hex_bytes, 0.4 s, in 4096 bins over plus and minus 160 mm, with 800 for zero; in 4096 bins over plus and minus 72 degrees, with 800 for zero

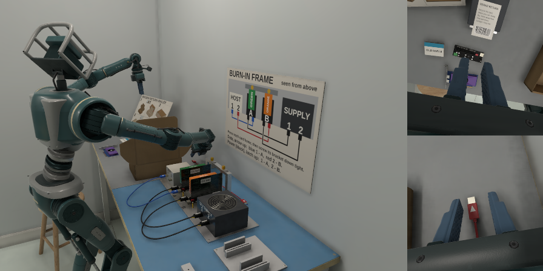R -44 619 1554, -33 72 61, 88 0 47, 36. L -391 302 1807, 10 99 4, 46 -1 -89, 19. Base. Camera 669, 0 31 95, 100 0 0

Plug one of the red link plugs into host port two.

6EE79B8FB7F680080AC11800800800800800800D45800800800
